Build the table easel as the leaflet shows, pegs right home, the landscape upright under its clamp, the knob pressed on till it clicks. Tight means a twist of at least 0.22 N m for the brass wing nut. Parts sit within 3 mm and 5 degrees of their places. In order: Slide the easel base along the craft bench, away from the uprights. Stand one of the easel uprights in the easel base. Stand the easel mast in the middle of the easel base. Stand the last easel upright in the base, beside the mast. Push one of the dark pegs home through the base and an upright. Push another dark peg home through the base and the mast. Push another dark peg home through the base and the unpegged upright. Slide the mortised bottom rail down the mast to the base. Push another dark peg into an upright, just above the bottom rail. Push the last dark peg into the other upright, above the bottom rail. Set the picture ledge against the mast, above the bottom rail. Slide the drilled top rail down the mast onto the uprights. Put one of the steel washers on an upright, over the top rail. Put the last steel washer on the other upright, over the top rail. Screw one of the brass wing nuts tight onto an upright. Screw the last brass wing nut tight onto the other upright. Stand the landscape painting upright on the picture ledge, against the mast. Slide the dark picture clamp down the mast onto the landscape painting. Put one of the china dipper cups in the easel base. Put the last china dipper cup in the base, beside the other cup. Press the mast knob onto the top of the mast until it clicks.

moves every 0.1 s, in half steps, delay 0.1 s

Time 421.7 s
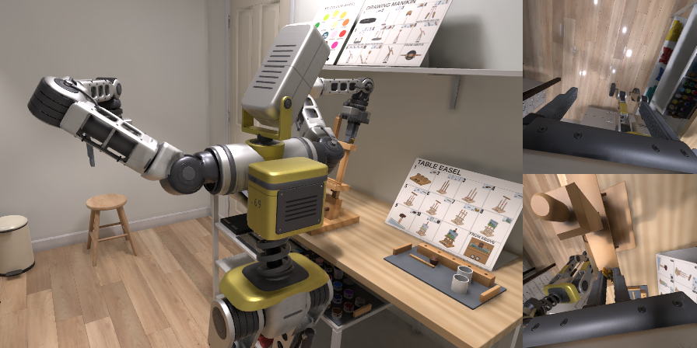C517 R582570590482598488585522547013e526521567 L386574508500600500585500553110e389521436

R500500503499516499500
R500500503499516499500
R500500503499516499500
R500500500500496500500
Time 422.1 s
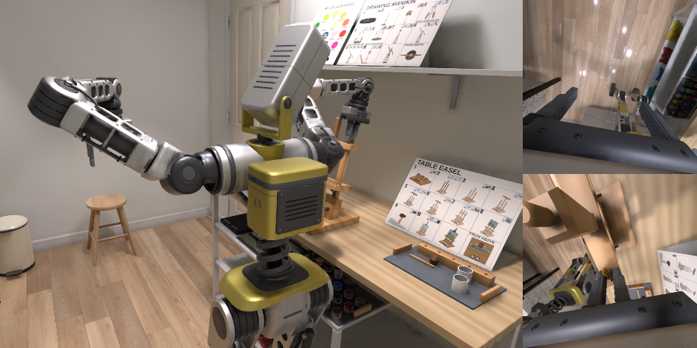C517 R582570590482598488589522540013e526522567 L386574508500600500585500553110e389521436

hold
hold
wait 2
R500500503500500500514
hold
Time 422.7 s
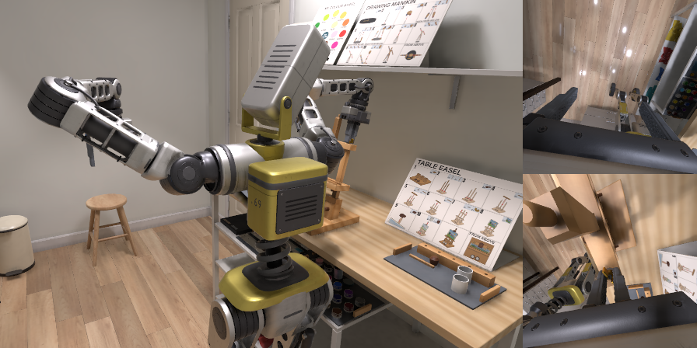C517 R582570590482598488588522543013e526522567 L386574508500600500585500553110e389521436

R500500500
hold
hold
hold
R503484503e509480487
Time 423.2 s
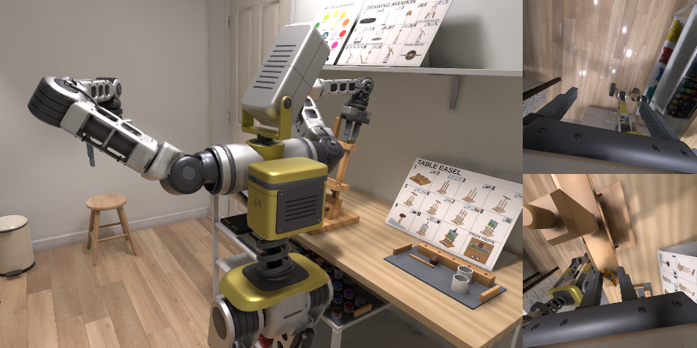C517 R582570590482598488588522543027e526522567 L386574508500600500585500553110e389521436

R508468499e519464479
R528460477503498497500e521464479
R549464450501496493500e522472482
R571490432501496487500e522484490
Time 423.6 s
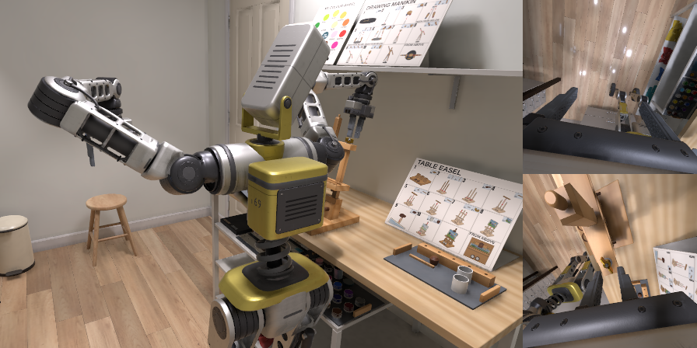C517 R588563585485598488588519544027e530515563 L386574508500600500585500553110e389521436

R586520424498494482500e522502506
R598538429495492479500
R604546440493492478500
R609552458490494478500
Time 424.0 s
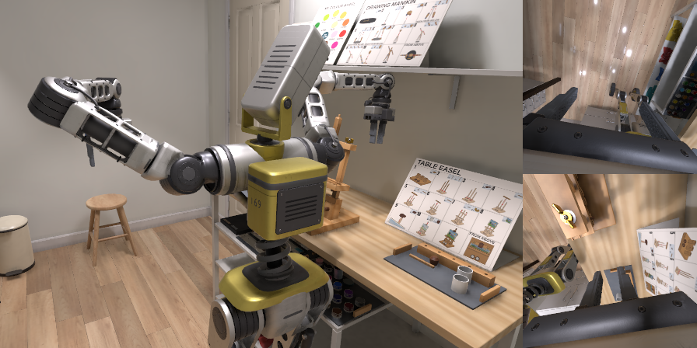C517 R608569570499599485587508548027e538517566 L386574508500600500585500553110e389522436

R609554477489496479500e564530525
R592550499491496484500e559530521
R569540513494496489500e548530518
R538522512e528520511
